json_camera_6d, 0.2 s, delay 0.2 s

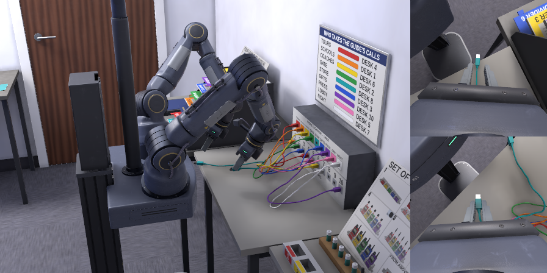R 119 107 1800, -41 71 57, 47 -37 80, 14. L 4 40 2012, -44 74 50, 32 -39 86, 26. Base. Camera 938, -3 -91 -40
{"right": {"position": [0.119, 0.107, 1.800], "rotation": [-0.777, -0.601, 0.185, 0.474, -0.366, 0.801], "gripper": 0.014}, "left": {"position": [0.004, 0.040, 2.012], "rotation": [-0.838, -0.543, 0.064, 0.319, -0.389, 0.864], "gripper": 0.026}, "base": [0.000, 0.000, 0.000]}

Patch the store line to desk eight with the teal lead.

{"right": {"position": [0.119, 0.107, 1.800], "rotation": [-0.777, -0.601, 0.185, 0.474, -0.366, 0.801], "gripper": 0.000}, "left": {"position": [-0.001, 0.054, 2.019], "rotation": [-0.838, -0.542, 0.063, 0.317, -0.390, 0.865], "gripper": 0.026}, "base": [0.000, 0.000, 0.000]}
